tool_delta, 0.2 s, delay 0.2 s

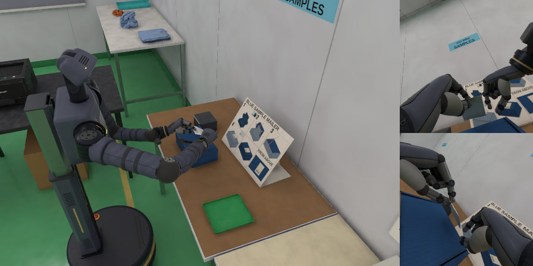R 44 998 1237, 18 85 50, 28 -53 80, 2, tips 15 34 124, 16 60 125, 6 44 74, -10 40 66, -22 39 60. L -36 955 1274, 92 39 3, -37 89 -27, 0, tips 15 -43 123, 16 -53 125, 6 -45 62, -10 -43 56, -22 -42 51. Base. Camera 1131, 0 61 79, 100 0 0

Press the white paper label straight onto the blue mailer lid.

R500500500500500500501t500500500i500501500r500500500l500500500 L498521502502502494501t503490496i502511496m500500501r500501500l500500500 B500500500
